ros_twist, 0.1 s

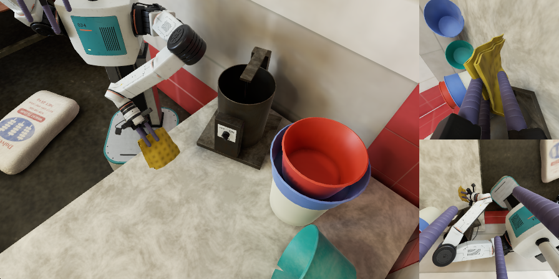R 433 7 725, 0 0 -100, 0 -100 0, 116. L 529 239 219, 60 58 -55, -40 -38 -83, 31. Camera 1235 489 1221, -58 -1 -81, -1 100 0

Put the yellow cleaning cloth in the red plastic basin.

right_twist: {linear: {x: -0.001, y: 0.005, z: 0.000}, angular: {x: 0.00, y: 0.00, z: 0.00}}
right_gripper: {position: 0.116}
left_twist: {linear: {x: 0.136, y: 0.098, z: 0.163}, angular: {x: -0.02, y: 0.04, z: -0.11}}
left_gripper: {position: 0.015}
